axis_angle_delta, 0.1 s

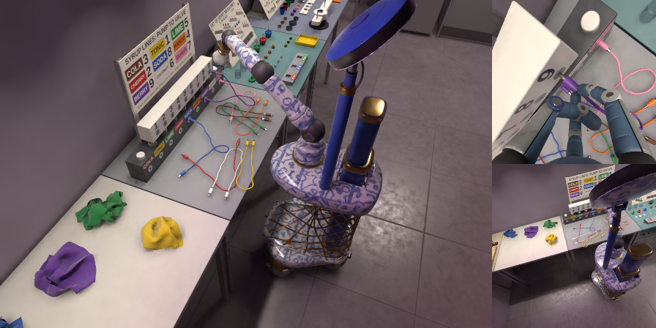R 674 -268 1058, 41 -11 -91, -91 -15 -39, 19, tips 0 28 100, 9 9 146, -8 8 147. Base. Camera -143 1226 2169, 27 -62 -74, -92 -39 -1

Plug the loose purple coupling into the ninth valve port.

position: -0.2 0.0 0.0; rotation: -0.09 -0.96 0.27 0.3; gripper: 0.2; thumb: 0.0 0.0 0.0; index: -0.7 -0.6 -0.4; middle: 0.8 -0.6 -0.5
base: 0.0 0.0 0.0
